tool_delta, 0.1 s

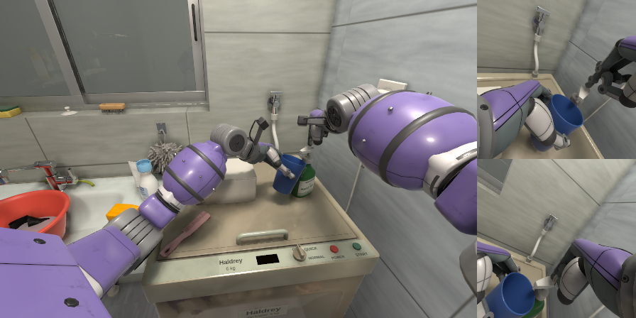R 208 242 531, 3 93 36, 13 -36 92, 0, tips 21 45 81, 18 48 125, 6 44 74, -10 40 66. L 148 319 508, 77 61 -20, -12 -17 -98, 62, tips 16 -6 124, 21 -83 125, 4 -82 125, -13 -81 122. Camera 1339, 0 49 87, 100 0 0

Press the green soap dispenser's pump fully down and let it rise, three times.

R500498504t500500500i499500500m500500500r500500500 L500500500500500500485t500488499i500506499m500504499r500503500
